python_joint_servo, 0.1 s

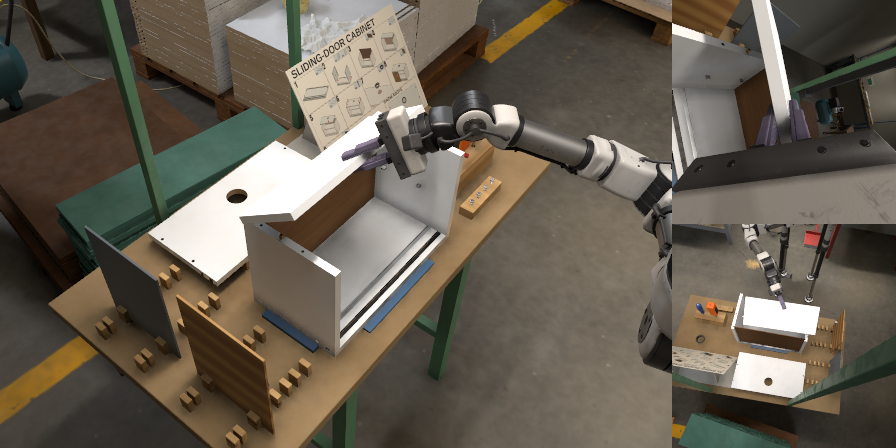R joints 76 76 -75 112 -94 47 -74, 823 -61 358, 71 52 -48, 57 -2 82, 16. Torso joints 671. Base. Camera 303 640 1114, 43 -54 -72, -78 -63 1
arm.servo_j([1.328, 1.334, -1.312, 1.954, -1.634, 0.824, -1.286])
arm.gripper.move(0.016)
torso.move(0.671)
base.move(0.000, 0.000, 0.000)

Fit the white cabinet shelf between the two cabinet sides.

arm.servo_j([1.416, 1.202, -1.336, 1.987, -1.631, 0.719, -1.501])
arm.gripper.move(0.000)
